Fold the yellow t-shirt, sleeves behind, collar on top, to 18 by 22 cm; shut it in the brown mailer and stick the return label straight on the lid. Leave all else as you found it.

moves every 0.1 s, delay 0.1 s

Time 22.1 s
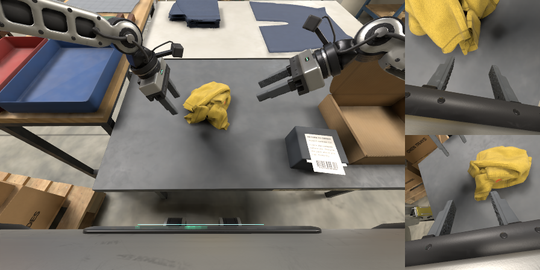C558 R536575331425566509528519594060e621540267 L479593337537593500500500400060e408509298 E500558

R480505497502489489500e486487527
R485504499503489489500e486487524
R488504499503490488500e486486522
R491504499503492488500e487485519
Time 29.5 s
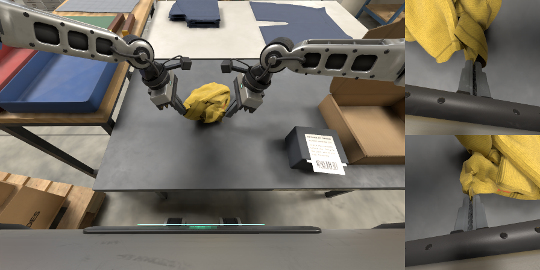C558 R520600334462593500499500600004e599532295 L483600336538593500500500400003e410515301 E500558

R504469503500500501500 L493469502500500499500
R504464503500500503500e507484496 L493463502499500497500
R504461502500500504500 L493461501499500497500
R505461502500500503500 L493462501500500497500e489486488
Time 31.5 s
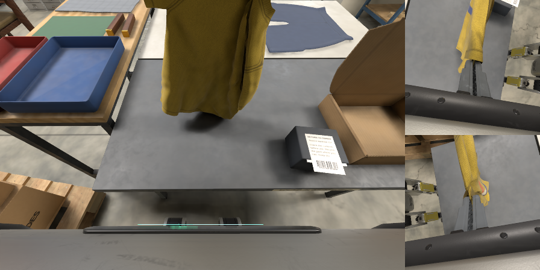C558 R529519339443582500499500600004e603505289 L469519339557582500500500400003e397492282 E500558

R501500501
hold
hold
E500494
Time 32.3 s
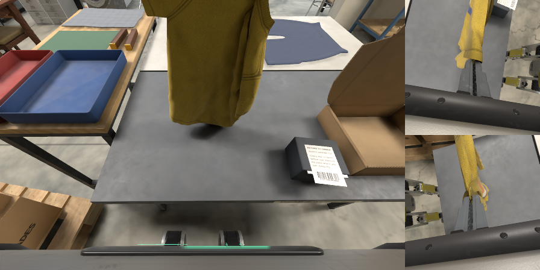C552 R530519338442582500499500600004e602506288 L468519337558582500500500400003e397494281 E500553

E500416
E500445
hold
hold
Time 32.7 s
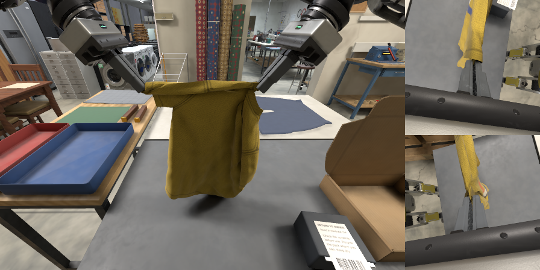C532 R530527334442582500499500600004e602514284 L468527333558582500500500400003e397501277 E500532

hold
hold
hold
hold
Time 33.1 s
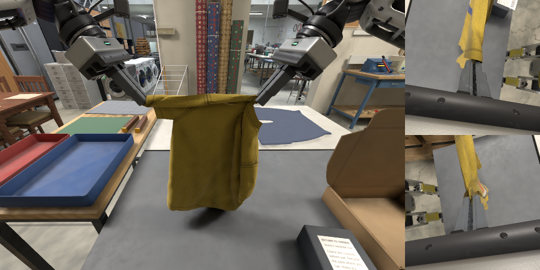C530 R530528334442582500499500600004e602514284 L468528333558582500500500400003e397502276 E500530

hold
hold
hold
hold
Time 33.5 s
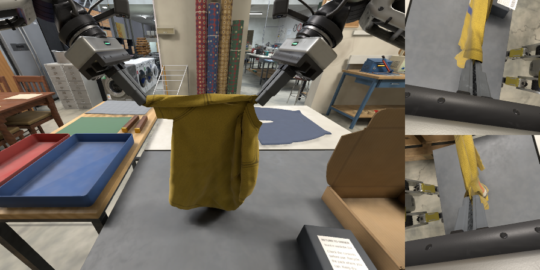C530 R530528334442582500499500600004e602514284 L468528333558582500500500400003e397502276 E500530

hold
hold
hold
hold
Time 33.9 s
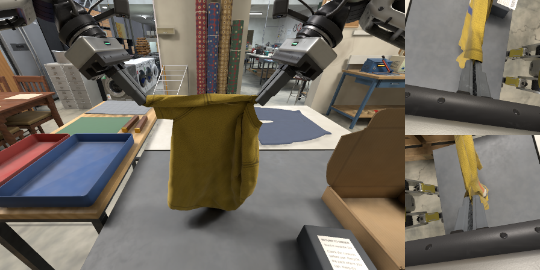C530 R530528334442582500499500600004e602514284 L468528333558582500500500400003e397502276 E500530

hold
hold
hold
hold
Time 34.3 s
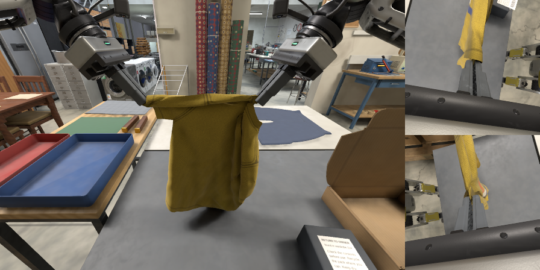C530 R530528334442582500499500600004e602514284 L468528333558582500500500400003e397502276 E500530

hold
hold
hold
hold
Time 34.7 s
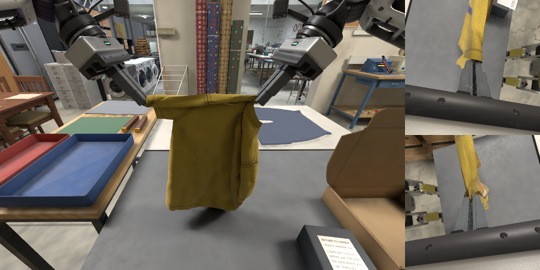C530 R530528334442582500499500600004e602514284 L468528333558582500500500400003e397502276 E500530

hold
hold
hold
hold
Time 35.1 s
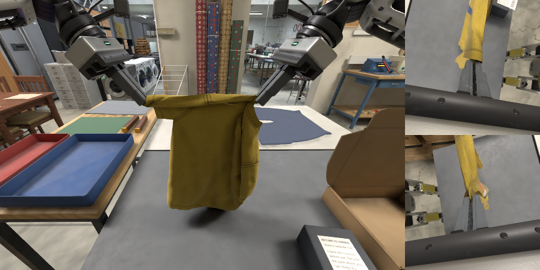C530 R530528334442582500499500600004e602514284 L468528333558582500500500400003e397502276 E500530

hold
hold
hold
hold
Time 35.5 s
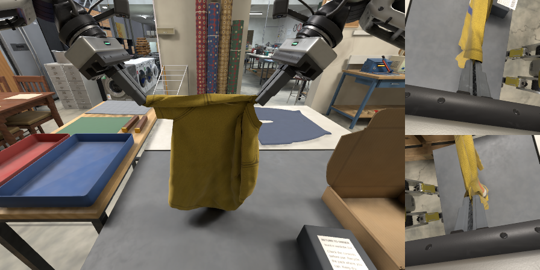C530 R530528334442582500499500600004e602514284 L468528333558582500500500400003e397502276 E500530

hold
hold
hold
hold
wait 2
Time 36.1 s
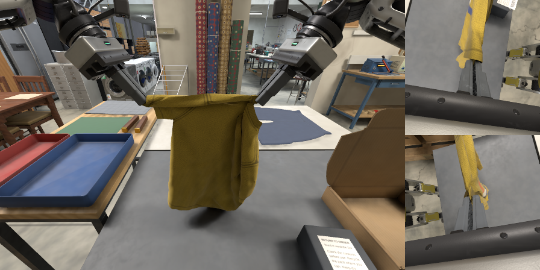C530 R530528334442582500499500600004e602514284 L468528333558582500500500400003e397502276 E500530

hold
hold
hold
hold
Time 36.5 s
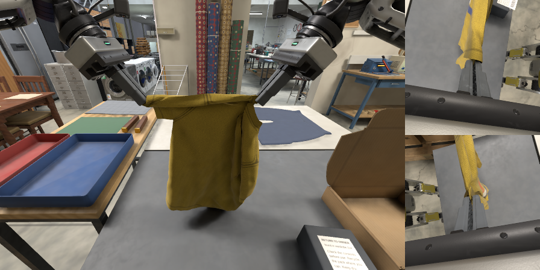C530 R530528334442582500499500600004e602514284 L468528333558582500500500400003e397502276 E500530

hold
hold
hold
hold
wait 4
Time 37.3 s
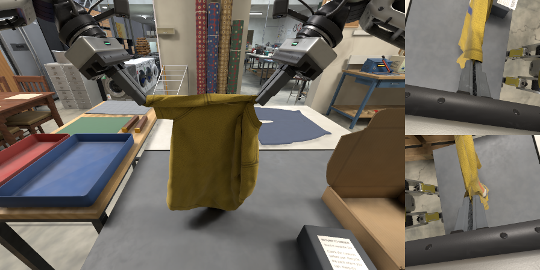C530 R530528334442582500499500600004e602514284 L468528333558582500500500400003e397502276 E500530

hold
hold
hold
hold
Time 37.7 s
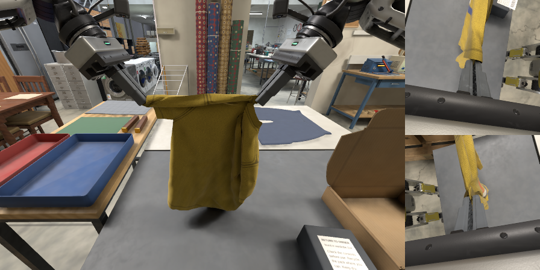C530 R530528334442582500499500600004e602514284 L468528333558582500500500400003e397502276 E500530

hold
hold
hold
R494502490500500499500 L493502491500500501500
R488503481500500498500 L487503481500500502500
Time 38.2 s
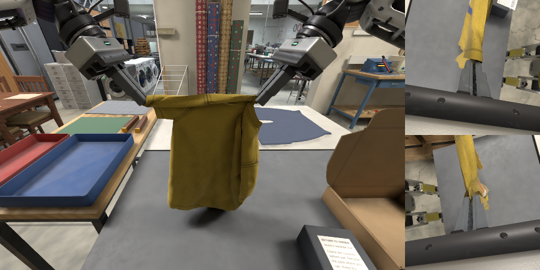C530 R529528333442582500499500600004e602514283 L468528333557582500500500400003e397502276 E500530

R485502476500500497500 L484502476500500503500
R485502476500500497500 L484502476500500503500
R486503477500500498500 L485503477500500503500
R486503476500500498500e501492495 L485503477
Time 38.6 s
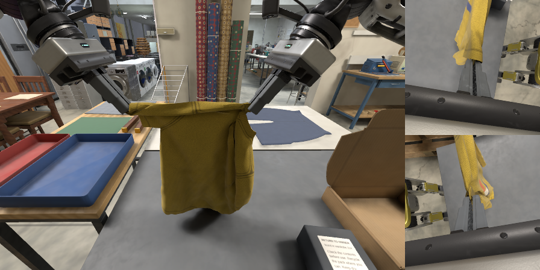C530 R523529323445584500499500600004e603514282 L462529323555584500501500400003e390504270 E500530

R485503476500500497500e500492496 L485503477500500502500
R485502476 L485503476500500503500
R485503476500500498500 L485503477500500503500e488504481
R485503476500500497500 L485502477499500503500
